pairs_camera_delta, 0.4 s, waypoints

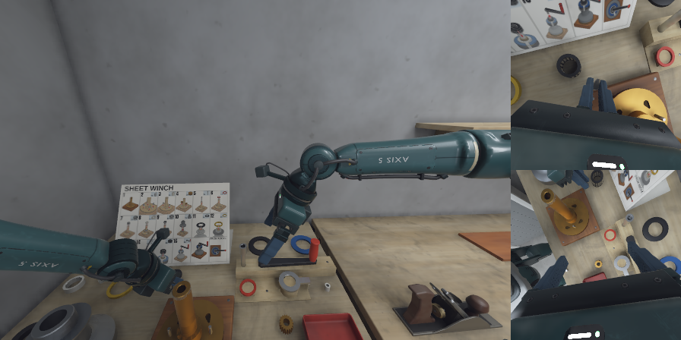R 28 155 395, -43 83 36, 15 -33 93, 110. L -228 318 488, 22 67 71, 90 14 -41, 11. Base. Head -18 19. Camera 542, 0 -94 -33

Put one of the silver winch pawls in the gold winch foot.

R: position x=+0 y=-1 z=+0 rotation rx=+0.1 ry=+0.0 rz=+0.0 | L: position x=-20 y=-3 z=-53 rotation rx=+0.1 ry=-16.0 rz=-5.6 grip=-11 | base forward=+0 left=+0 turn_left=+0.0
